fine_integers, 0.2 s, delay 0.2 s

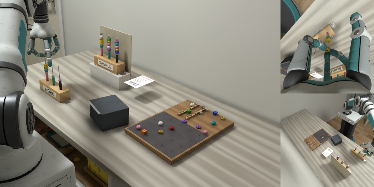R 467 572 164, 0 0 -100, 100 -1 0, 12, tips 0 -14 132, 89 -29 145, 8 12 132, -8 12 132, -89 -29 145. Base. Camera -111 -565 622, 64 62 -46, 71 -70 3
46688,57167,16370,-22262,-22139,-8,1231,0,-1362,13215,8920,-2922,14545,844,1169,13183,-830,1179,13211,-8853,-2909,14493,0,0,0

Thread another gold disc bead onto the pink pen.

46859,57784,15572,-22261,-22140,-9,0,0,-794,12815,8911,-2920,14552,471,684,12811,-499,773,12901,-8863,-2911,14486,1,4,-1
